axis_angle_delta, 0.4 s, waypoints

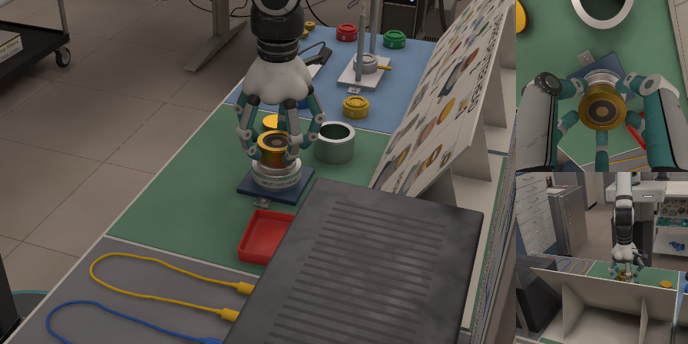R 621 99 79, 0 0 -100, 10 -100 0, 67, tips 0 -42 147, 39 -13 147, 25 34 147, -24 34 146, -39 -13 146. Base. Camera 902 -790 664, -27 78 -57, 95 33 -1

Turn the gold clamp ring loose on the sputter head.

position: 0.0 -0.1 0.0; rotation: -0.06 0.07 -1.00 0.9; gripper: 5.8; thumb: 0.0 0.5 0.0; index: -0.5 0.1 0.0; middle: -0.3 -0.4 0.0; ring: 0.3 -0.4 0.0; little: 0.4 0.2 0.0
base: 0.0 0.0 0.0
